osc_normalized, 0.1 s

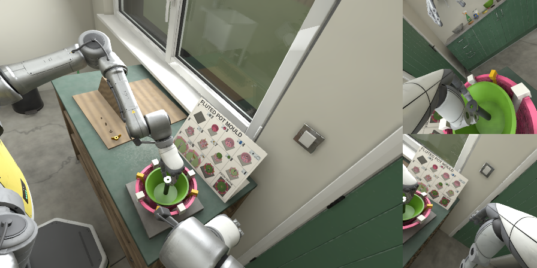R 449 -463 333, 0 0 -100, 100 0 0, 104, tips 9 -10 133, 25 112 135, 6 113 135, -11 113 131. L 533 -182 155, 0 -3 -100, -9 100 -3, 15, tips 15 -28 134, 16 -68 135, 7 -49 67, -11 -46 60. Base. Camera 237 -513 867, 55 46 -70, 77 -60 22

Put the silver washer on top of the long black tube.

[0.000, 0.000, 0.000, 0.000, 0.000, 0.000, -1.00, 0.000, 0.000, 0.000, 0.000, 0.000, 0.000, 0.000, 0.000, 0.000, 0.000, 0.000, 0.000, 0.002, -0.006, -0.006, 0.000, 0.000, 0.000, 1.00, 0.000, 0.000, 0.000, 0.000, 0.000, 0.000, 0.000, 0.000, 0.000, 0.000, 0.000, 0.000, 0.000, 0.000, 0.000]
